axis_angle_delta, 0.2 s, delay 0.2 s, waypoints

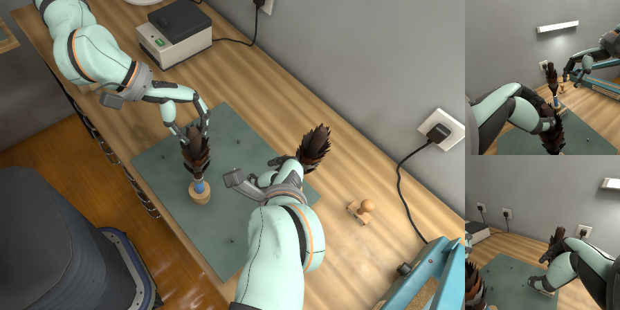R 539 -237 283, -4 61 -79, 100 6 0, 19, tips 13 18 105, 13 61 105, 5 37 62. L 472 -117 298, -1 -56 -83, -99 10 -6, 17, tips 14 -24 104, 17 -54 105, 3 -54 105. Base. Camera 336 -392 764, 32 38 -87, 82 -57 5

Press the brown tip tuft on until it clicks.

right position: 0.2 -0.1 0.0; rotation: 0.91 0.17 -0.38 0.5; gripper: 1.8; thumb: 0.0 0.0 0.0; index: 0.0 -0.1 0.0; middle: 0.0 0.0 0.0
left position: 0.0 0.0 0.6; rotation: -0.67 0.65 0.35 0.1; gripper: 0.3; thumb: 0.0 -2.2 -0.8; index: 0.0 1.5 -0.5; middle: 0.0 0.8 -0.3
base: 0.0 -0.1 0.0
